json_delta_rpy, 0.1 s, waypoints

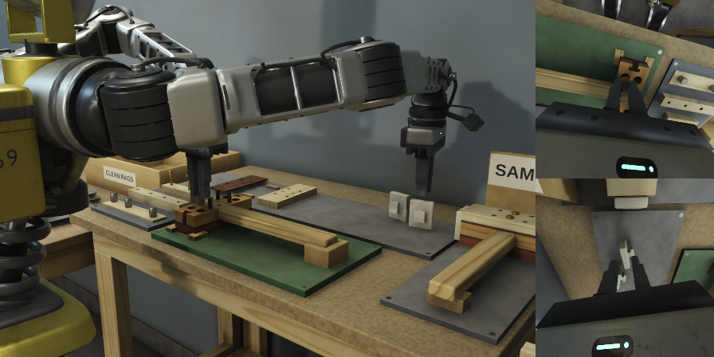R 599 -311 949, 0 0 -100, -98 -21 0, 25. L 303 -10 954, 0 0 -100, 0 100 0, 14. Base. Camera -303 -725 1220, 72 65 -26, 67 -75 -1

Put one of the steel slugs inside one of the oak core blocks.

{"right": {"position": {"x": -0.3, "y": 0.4, "z": 0.0}, "rotation": {"roll": -0.1, "pitch": -0.1, "yaw": 0.3}}, "left": {"position": {"x": 0.2, "y": 0.5, "z": -10.7}, "rotation": {"roll": -0.3, "pitch": -0.1, "yaw": 0.0}, "grip": 0.00}, "base": {"forward": -0.1, "left": 0.0, "turn_left": 0.0}}
